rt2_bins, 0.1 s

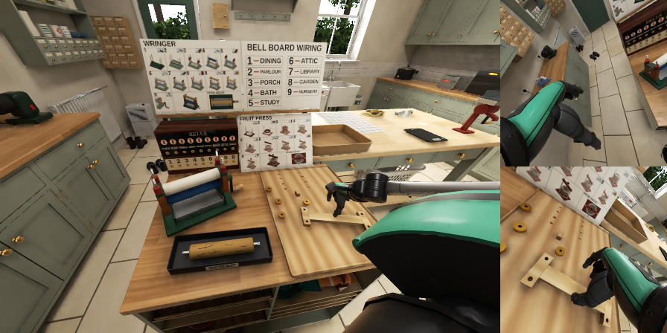R 301 -530 80, 1 2 -100, 83 -55 0, 39, tips 15 10 125, 15 83 126, 7 44 74, -10 40 66, -22 39 59. L 419 338 505, 0 0 -100, -100 0 0, 96, tips 15 12 123, 21 -106 124, 4 -106 125, -13 -107 122, -28 -104 102. Base. Head -29 35. Camera 89 -43 573, 70 -40 -59, -49 -87 1

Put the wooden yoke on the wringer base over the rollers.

0 124 124 125 126 129 127 153 128 128 128 128 128 128 128 128 128 128 128 128 128 128 128 128 128 128 128 128 128 0 128 128 128 128 128 128 128 128 128 128 128 128 128 128 128 128 128 128 128 128
